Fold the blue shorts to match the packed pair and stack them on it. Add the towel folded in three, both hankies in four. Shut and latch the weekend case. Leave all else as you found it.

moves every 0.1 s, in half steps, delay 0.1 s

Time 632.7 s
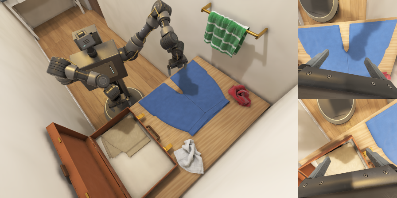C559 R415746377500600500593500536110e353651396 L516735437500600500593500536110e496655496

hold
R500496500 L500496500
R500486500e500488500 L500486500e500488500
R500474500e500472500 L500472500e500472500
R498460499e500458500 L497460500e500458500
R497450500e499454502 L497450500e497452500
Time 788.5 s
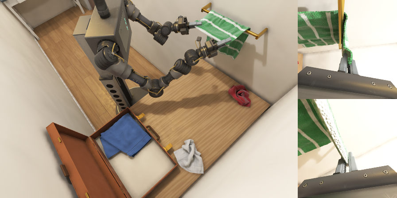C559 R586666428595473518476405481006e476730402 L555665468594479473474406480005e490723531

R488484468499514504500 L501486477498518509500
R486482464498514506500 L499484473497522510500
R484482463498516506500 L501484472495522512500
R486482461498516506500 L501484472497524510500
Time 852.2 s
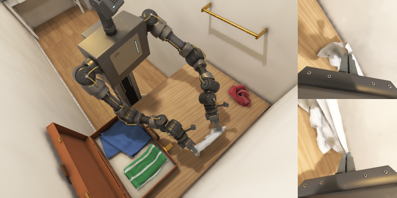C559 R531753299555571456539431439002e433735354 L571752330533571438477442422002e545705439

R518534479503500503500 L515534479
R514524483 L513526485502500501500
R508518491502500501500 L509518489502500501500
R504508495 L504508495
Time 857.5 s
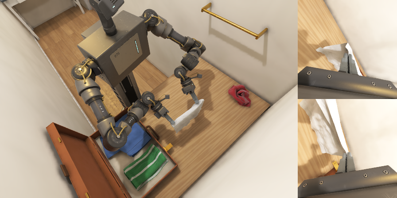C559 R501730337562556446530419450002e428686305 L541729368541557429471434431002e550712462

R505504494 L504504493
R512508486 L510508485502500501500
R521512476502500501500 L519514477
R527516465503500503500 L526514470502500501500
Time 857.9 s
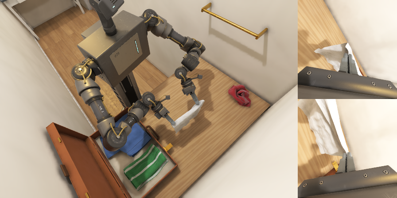C559 R502730336562556446530419450002e427688305 L542730366541557429471434430002e550713463

R533520458503500503500 L534520460503500503500
R539522454503500503500 L537520453503500503500
R542520454 L539520451503500503500
R541520451504500501500 L539520451503502503500
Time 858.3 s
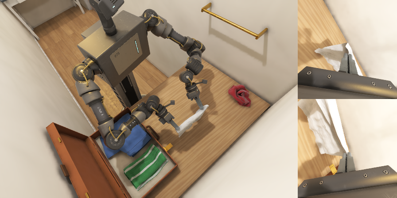C559 R509734328561560447532421448002e420707311 L548734359540560431473435429002e550713463

R541518448 L539520451505502504500
R538524446503500503500 L540522453505502504500
R540524447502500504500 L539522451505500504500
R538530449505500504500 L539526451505500504500
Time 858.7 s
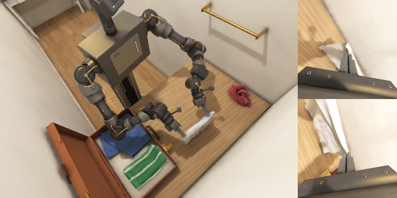C559 R516738318560562449533423445002e417733335 L556738349538563432474437427002e550710458

R539532451505500504500 L539530451507500504500
R537534453506498505500 L538534456507500504500
R536536457506498505500 L533536458506500505500
R534540460506500505500 L532542462506500505500
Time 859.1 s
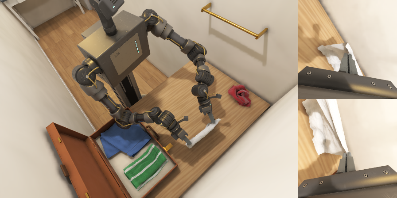C559 R524745308557566452537427442002e425739353 L563744339536567435475439424002e549707449

R533542465505500504500 L531546463506500505500
R530546468506498502500 L527550465507500504500
R526546472506498502500 L522548471507500504500
R521544476505500504500 L519544477506500502500
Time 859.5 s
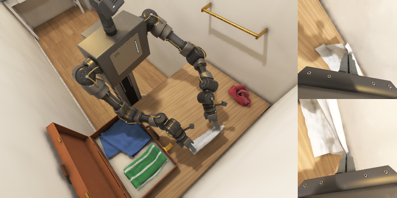C559 R530754300555570455539431440002e433736358 L569753332533571437477442422002e546705440

R517532483503500503500 L516538485503500503500
R511526491503500503500 L509528489503500503500
R505514497 L504514495
L501504498
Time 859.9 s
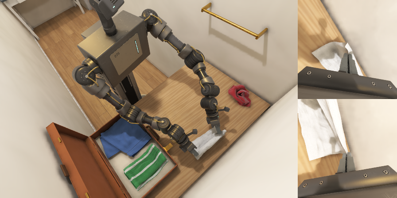C559 R533761297554573457541433438002e437734358 L572760328532573439478443421002e542704434

hold
hold
hold
R504500498 L504502495
R507504495503502500500 L511506491501502498500
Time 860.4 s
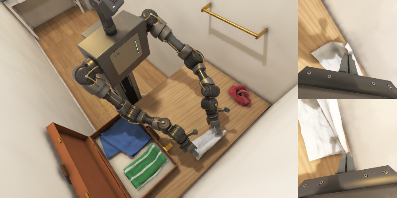C559 R533762297554573458541434438002e437734358 L573761328531573440478444420002e542704433

R508508494507504501500 L516510485503504497500
R510512495509504502500 L520514483504504495500
R511516496509504502500 L521518484504506495500
R511518499510506501500 L519520487504506495500
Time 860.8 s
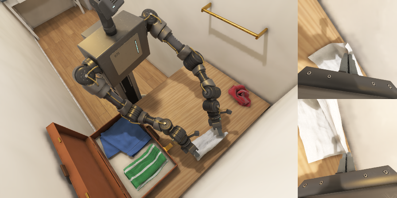C559 R535764296553575459540436434002e440732357 L575763325531574440476445420002e540702428

R507522504512506502500 L514524493505506497500
R505524510512506505500 L509526502507506498500
R500526516513504506500 L502526513507506501500
R495530522515502507500 L496528520510504503500
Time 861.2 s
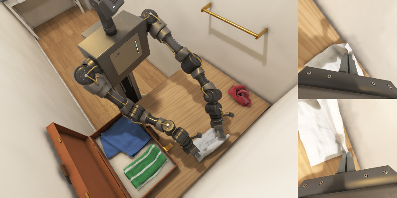C559 R537768296550578463539442428002e444729358 L578768323530575441471449419002e535698421

R491532526515502510500 L492532525510504503500
R489532528515502510500 L489530525512504505500
R489530525515500510500e504496498 L488532527510502506500
R488530524514500512500 L489528522509502508500
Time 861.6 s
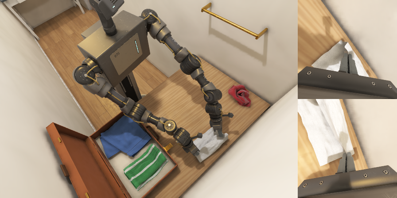C559 R535774301545584470540452422002e446728359 L577774328527580446470453417002e534699420

R489528519514498512500 L488528521509502508500
R492524519512498510500 L489522517510500506500
R491518513509498508500 L488516514509500505500
R492512509506500505500 L492510509505500504500
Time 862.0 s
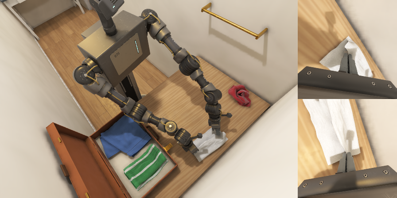C559 R533780305538590479544462419002e447726358 L575780332522584451471457414002e532698417

L495506506503500503500
hold
hold
hold
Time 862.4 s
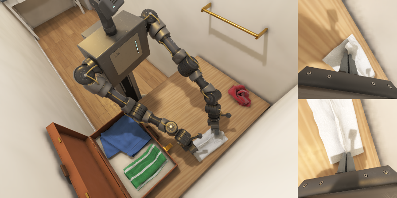C559 R533781306536591481545465418002e447726358 L574781333521586453472459413002e530697415

R497494503 L502492501
R498490506500500500520 L500488506500500500520
R496490507 L499490510
R498492506500500500540 L497494510500500500540
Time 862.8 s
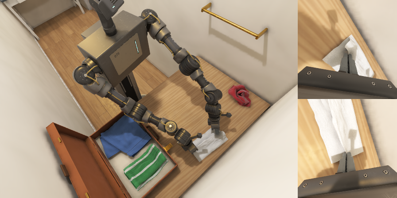C559 R532780307536591481545465418003e447727359 L574780333521586453472459413003e532698417

R496494505 L496494507
R496494505 L498494506
R495494506 L498494506
R496494507 L498494509
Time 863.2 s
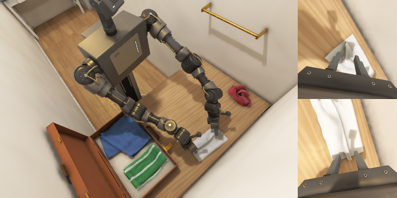C559 R532779308536591481545465418042e446728359 L574779335521586453472459413042e536700423

R494494510 L497496513
R492494512 L496496515
R490494515 L496494517
R490490515 L494488519
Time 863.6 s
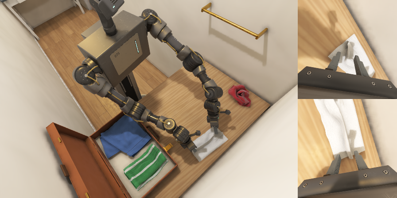C559 R530778310536591481545465418042e445729361 L573778338521586453472459413042e539701427

R487484518 L493482523
R489474519 L495472525
R489462519 L493462523
R489454517 L495454522
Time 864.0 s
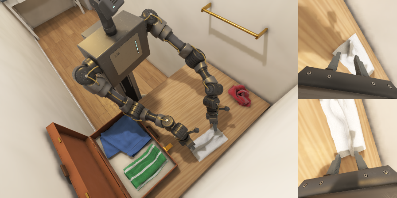C559 R528774313537591481545465418042e442732363 L572773342521586453472459413042e544703434

R490450515 L494450519
R492452512 L496452515
R495460509 L495460512
R496470505 L499470507
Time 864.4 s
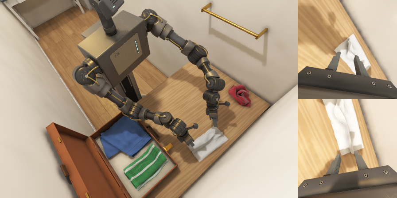C559 R526766316537591481545465418042e440733362 L571765345521586453472459413042e548701440

R497484503 L500484503
hold
hold
hold
R504504495502500501500 L501506496
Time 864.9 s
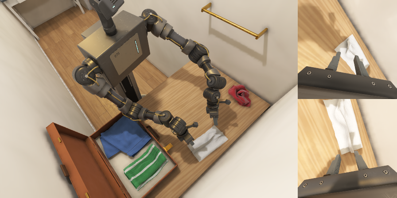C559 R526762317536591481545465418042e440733361 L571761346521586453472459413042e550700441

R506510490502500501497 L503512490500500500497
R511520481503500503500 L507522480502502501500
R512530476505500504500 L511530475
R516536475506498505500 L512538471503500503500
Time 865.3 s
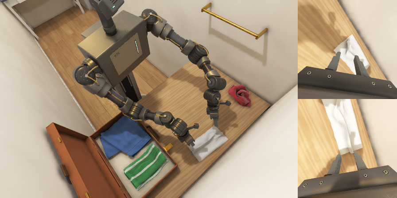C559 R527764315535592482545467417039e442731361 L572764344520586453472459413042e548700439

R516542475506498505497 L512546471
R517546477506500505500 L512546471502500501497
R513548482505500504500 L514546475502500501500
R510540488 L510538479
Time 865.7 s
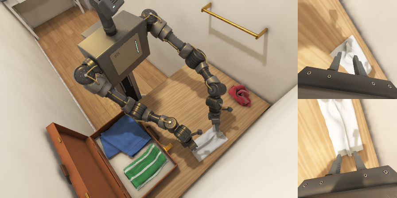C559 R530771310532594486547472417036e448726359 L574771339519587455472460412036e542698428

R505530491 L514522480498498499500
R504524493 L513516485e453486447
R504522495 L504518485498500496500e465502470
R504522495 L494534500503500500500e481526497
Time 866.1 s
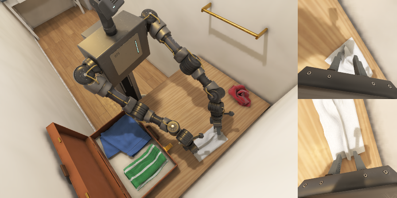C559 R532779308531594488548473416036e450723357 L577777334519586453472459413036e532694415

R504514498 L497524503504500501500e490526505
L503512505
R500500500 L500502500500500500500
hold
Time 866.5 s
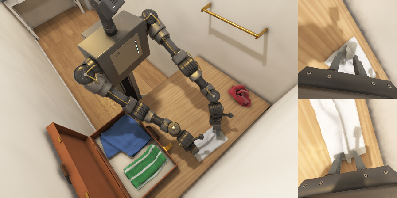C559 R533782307531594488548473416036e451722357 L576782334518588456473461412036e529698415

L500498500
hold
hold
hold
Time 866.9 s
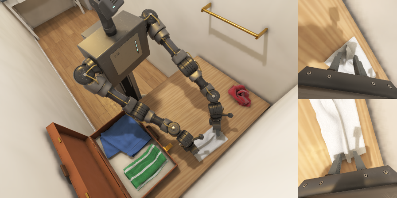C559 R533782307531594488548473416036e451722357 L576782334519587455473461412036e529698415

R498500499500500500493 L500500500500500500493
R498500499500500500486 L500502500500500500486
L498504499e497508503
R500500500500500500493 L498504499500500500493e498512506
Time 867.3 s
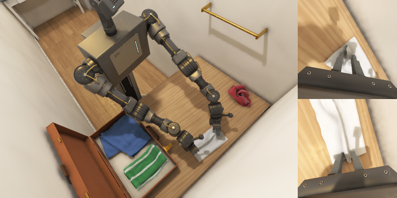C559 R532782307531594488548473416022e451722357 L576782334519587455473461412022e529698415

L500504500e496510505
R500502500500500500494 L499504502500500500494e497506503
L499504502e497504500
R499502502500500500495 L500504500500500500495e497506500
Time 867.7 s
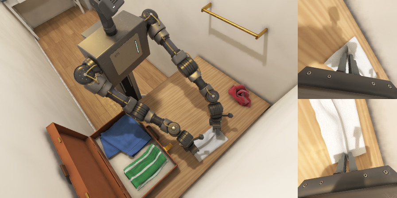C559 R532782307531594488548473416008e451722357 L576783334518587455473461412008e529700416

hold
L500504500
hold
hold
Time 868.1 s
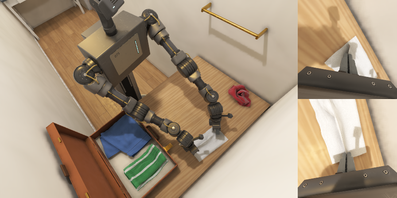C559 R532783307531594488548473416002e451722357 L576784334518588455473461412002e528701416

hold
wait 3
R504492495497500497500 L505490497497500497500
R506484492492500494500 L505482494494498495500
R510470488488500490500 L506470490490498494500
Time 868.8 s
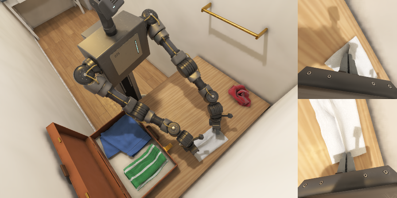C559 R532783307531594488548473416002e451722357 L576784334519587455473461412002e528701416

R513460485482500487500 L505462488487498494500
R516444482477500483500e476522503 L507444485484498491500
R514438480476500482500 L509436487483496489500
R514428480474498481500 L508428488481494489500
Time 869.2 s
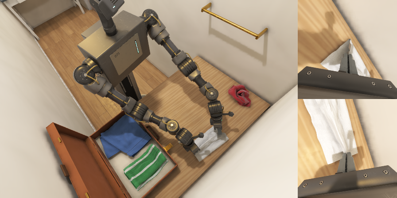C559 R535775304539589477545459420002e448726358 L578776331524582448472455415002e530710425

R514426480474498481500 L508426488481494489500
R514420483472498481500 L508422491479494490500
R513418485472498481500 L506418490479494490500e499524528
R510412485472498484500 L506416492479494490500e499522526
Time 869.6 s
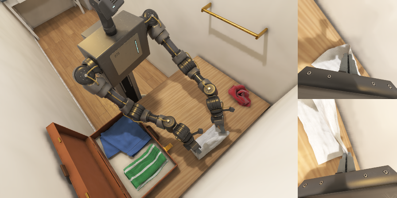C559 R538760300551578462539440430002e444729358 L579761329532573439472446421002e531716432

R509408487472498484500 L504414493479494490500e500516521
R509412489475498484500 L504418495481494492500e503510518
R506422492478498486500 L504426495482496493500e502506513
R505438494483498489500 L503442497487496494500
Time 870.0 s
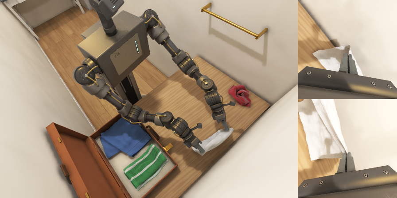C559 R540742298559563450533424443002e440731355 L580744328539562432471437427002e531719437

R503456497488500492500 L500460500491498495500
R495482506494500498500 L494482508
R486498517502500501500 L489498517502500501500
R474514530506500505500e479514500 L478510529505500504500
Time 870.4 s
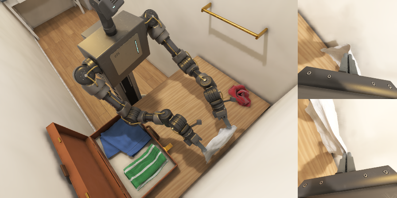C559 R540733297563555445529418451002e439730352 L580735328542556428470434431002e532720438

R467518542508500506500e472518499 L469516539508500506500
R459526552509498508500e467522498 L459524549509500508500
R455530556511498509500e466522500 L455528553511502509500
R452534559514498512500 L454534558511502509500
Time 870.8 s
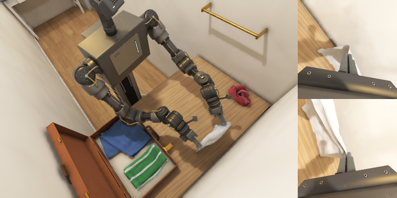C559 R534736305561560448532422447002e434734352 L575738335540560431473436428002e529725443

R452538559517498514500 L454536558511502509500
R452544559520498517500 L454540558511500509500
R455548556520498517500 L455544553512500508500
R459552552520498517500 L459550549512500508500e458534522
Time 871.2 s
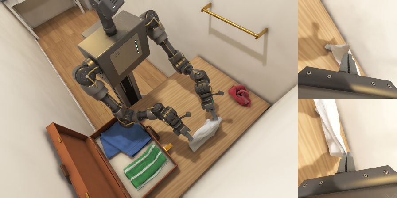C559 R525744317556570456539431439002e428737352 L566745347536567435476439424002e523733449

R461556549520498517500 L462554544511502509500
R464562545521498518500 L465560541511502509500
R465566544521498518500 L468562538511502509500
R467570542521498518500 L470566538512500510500
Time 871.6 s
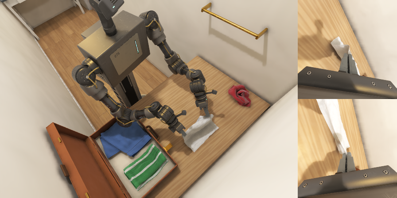C559 R517755327548581467547445431002e424741356 L558756356531574440478444420002e515739454

R468570541520498517500 L470566538514500512500
R470570538520496517500 L470566535514500512500
R472570536520498517500 L472568534517502511500
R473564532520498517500 L475562529515502510500e479510506
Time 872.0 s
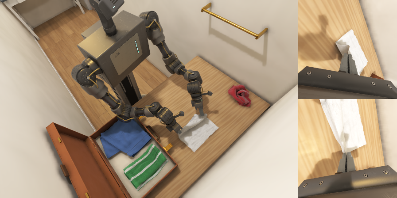C559 R511769335538590480554461426002e422744366 L552769364525581447482450415002e511743458

R478558529517498514500 L479554524512502510500e480508504
R483544520512498510500 L484542518509500508500e488506505
R488532514509500508500 L491530513506500505500e495504503
R495514506505500504500 L494516508
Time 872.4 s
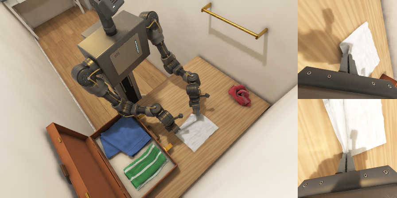C559 R506781341529595491558475423002e423745374 L548780369519586454484456412002e507744459

L497504503502500501500
R500500500
hold
hold
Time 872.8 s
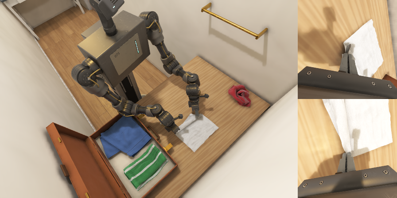C559 R505782342528596493559478422002e423745375 L547782370518587455485457411002e507745459

R499496502500500503500 L500496500504498501500
R497492503502500504500 L499492502510498501500
R496488502502500507500 L496488505516496503500
R495486506505500510500 L494486508522494505500
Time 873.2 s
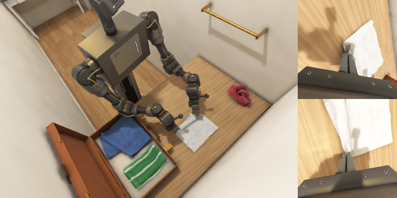C559 R505782342527596493559478422002e423745373 L547781370518588457485459410002e506744457

R492486509505500512500 L491486511528494508500
R490488512504500514500 L488488514530492507500
R486492514505498515500 L486494517533490507500
R486496517508498515500 L484496518533490507500
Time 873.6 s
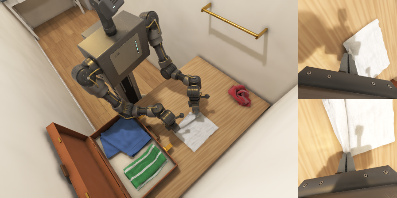C559 R504779343520598496560484421002e425744368 L546779372516594471490472404002e500741444

R484500518512498513500 L483500520528490508500
R487502518511500512500 L483502520523490507500
R490502515509500511500 L484502518519492506500
R492502512506500508500 L491502513515494504500e497500497
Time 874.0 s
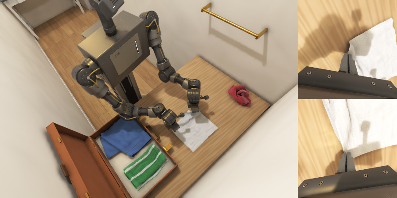C559 R501779347510599503562496421002e426743367 L542779376512599493498493400002e497738436

R496504505 L495504506e502502504
R499506502 L499508502
R501510498 L501510498
R503512497 L503512497
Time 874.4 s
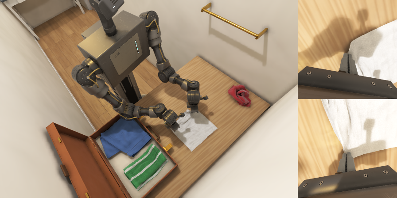C559 R500780348507600506562500421002e427742367 L541779377510599500501500400002e497738436

R505516494 L504514493
R505518494 L504516493
R504518495 L504516493
R505514497 L504514495
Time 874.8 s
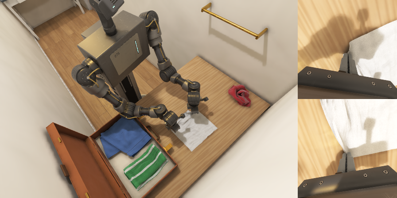C559 R501783347506600506562501421002e428742368 L542782376510599500501500400002e500738437

R504510498 L503512497
R503508497 L500508497
L500504497
hold
